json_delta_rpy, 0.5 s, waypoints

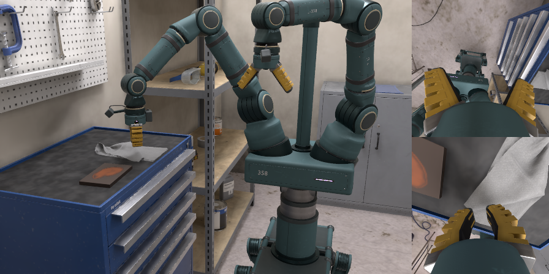R 357 -530 173, 0 -1 -100, -83 -55 1, 24. L 459 -73 393, 0 0 -100, 0 -100 0, 87. Camera 1574 128 604, -91 -30 -29, -32 95 0

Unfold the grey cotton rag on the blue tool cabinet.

{"right": {"position": {"x": 8.2, "y": 2.6, "z": -50.5}, "rotation": {"roll": -4.2, "pitch": 6.6, "yaw": -5.7}, "grip": 0.25}, "left": {"position": {"x": 0.1, "y": -0.2, "z": 0.0}}}
